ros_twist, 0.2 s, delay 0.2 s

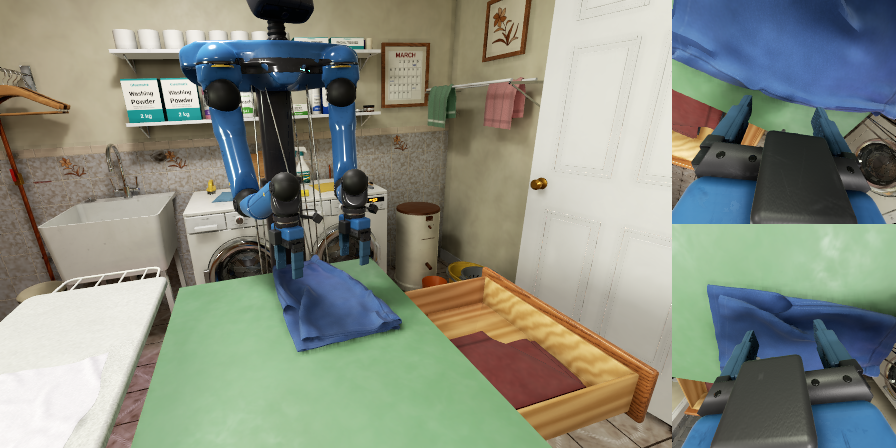R 517 -145 292, 6 -5 -100, -97 -25 -4, 80. L 490 62 276, 4 -6 -100, -98 -21 -3, 87. Base. Camera 1342 -330 697, -88 35 -32, 38 92 -4

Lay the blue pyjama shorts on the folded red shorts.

right_twist: {linear: {x: -0.041, y: 0.016, z: -0.052}, angular: {x: 0.09, y: 0.10, z: -0.55}}
right_gripper: {position: 0.083}
left_twist: {linear: {x: 0.032, y: -0.007, z: -0.029}, angular: {x: 0.06, y: 0.06, z: -0.50}}
left_gripper: {position: 0.084}
cmd_vel: {linear: {x: 0.000, y: 0.000}, angular: {z: 0.00}}
